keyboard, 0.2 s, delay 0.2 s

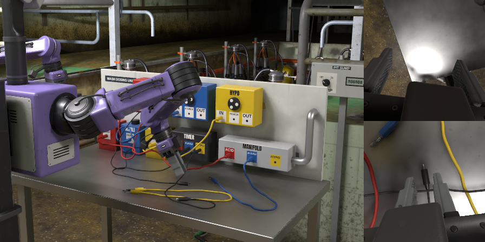R -4 556 1706, 44 89 -10, -22 0 -97, 28. L -466 358 1949, 15 98 9, 56 0 -83, 94. Base. Camera 610, 0 22 98, 100 0 0

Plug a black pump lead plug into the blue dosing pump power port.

R> d1 f5
